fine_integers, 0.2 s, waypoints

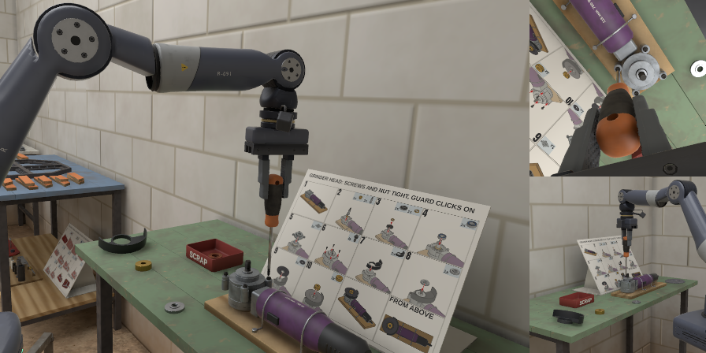R 611 81 253, 1 0 -100, -100 -7 -1, 31. Camera 348 -617 411, 32 93 -17, 95 -32 6
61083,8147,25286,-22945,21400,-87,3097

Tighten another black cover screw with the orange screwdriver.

61288,8174,25391,-27695,14883,-217,20
